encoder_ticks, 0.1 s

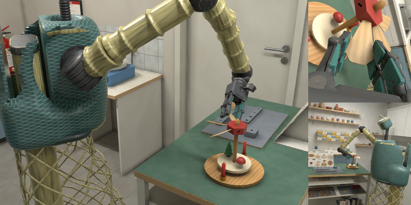R joints 131 26 17 104 118 97 -52, 605 -428 1069, -57 -62 -54, -78 22 58, 42. Torso joints 718. Base. Camera -107 -1533 1667, 31 87 -39, 94 -34 -2
3535,2349,2237,3231,3395,3147,1452,42,718,0,0,2048

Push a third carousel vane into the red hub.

3568,2342,2236,3331,3295,3104,1433,33,718,0,0,2048
